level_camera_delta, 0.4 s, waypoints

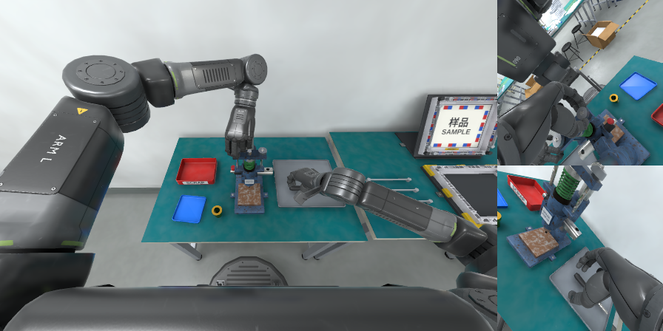R 173 533 292, 0 100 0, -35 0 94, 50, tips 15 14 124, 23 79 125, 6 79 125, -10 40 66, -21 39 59. L -39 387 360, 0 100 0, 25 0 97, 19, tips 15 -29 124, 24 -63 125, 6 -63 125, -10 -40 64, -21 -40 57. Base. Head 0 52. Camera 1444, 0 79 61, 100 0 0

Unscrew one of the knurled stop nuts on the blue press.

R500500500500500500501t500500500i500500500m500500500r500500500l501500499 L499500499500387500484t504472489i498513495m500514494r500500495l500500497 B500500500
